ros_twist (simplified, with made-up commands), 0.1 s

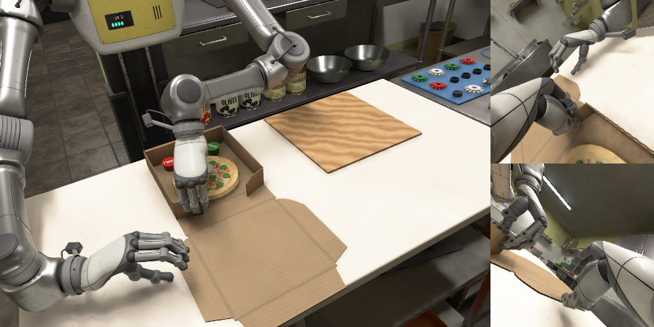R 741 -162 49, 29 77 -57, 21 54 82, 47, tips 13 19 134, 25 83 135, 6 83 135, -11 83 131. L 600 -72 41, 0 0 -100, -93 36 0, 3, tips 17 -40 134, 25 -60 136, 6 -59 135, -11 -59 132. Base. Camera 1192 -208 579, -73 34 -60, 47 88 -8

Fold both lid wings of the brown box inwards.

right_twist: {linear: {x: 0.000, y: 0.000, z: 0.000}, angular: {x: 0.00, y: 0.00, z: 0.00}}
right_gripper: {position: 0.048}
right_thumb: {thumb_x: 0.000, thumb_y: 0.000, thumb_z: 0.000}
right_index: {index_x: 0.000, index_y: 0.000, index_z: 0.000}
right_middle: {middle_x: 0.000, middle_y: 0.000, middle_z: 0.000}
right_ring: {ring_x: 0.000, ring_y: 0.000, ring_z: 0.000}
left_twist: {linear: {x: -0.004, y: -0.003, z: 0.005}, angular: {x: 0.00, y: 0.00, z: 0.00}}
left_gripper: {position: 0.000}
left_thumb: {thumb_x: 0.000, thumb_y: 0.000, thumb_z: 0.000}
left_index: {index_x: 0.000, index_y: 0.000, index_z: 0.000}
left_middle: {middle_x: 0.000, middle_y: 0.000, middle_z: 0.000}
left_ring: {ring_x: 0.000, ring_y: 0.000, ring_z: 0.000}
cmd_vel: {linear: {x: 0.000, y: 0.000}, angular: {z: 0.00}}
